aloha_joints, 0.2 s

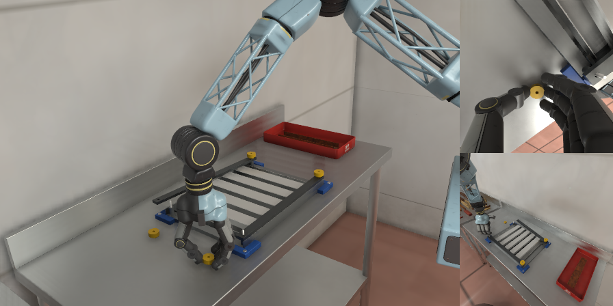R joints 5 50 41 104 -44 46 -152, 656 269 24, -3 -1 -100, -86 -51 3, 23, tips 0 -23 175, 30 17 177, 0 23 179, -30 18 177. Torso joints 468. Camera 169 1003 665, 45 -80 -40, -88 -47 -5
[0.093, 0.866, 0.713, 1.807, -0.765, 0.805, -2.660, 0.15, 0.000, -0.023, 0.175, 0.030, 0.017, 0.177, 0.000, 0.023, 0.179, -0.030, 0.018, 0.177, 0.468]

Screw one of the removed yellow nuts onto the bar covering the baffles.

[0.092, 0.869, 0.712, 1.806, -0.764, 0.808, -2.661, 0.05, 0.000, -0.011, 0.171, 0.030, 0.013, 0.176, 0.000, 0.011, 0.175, -0.030, 0.015, 0.176, 0.468]
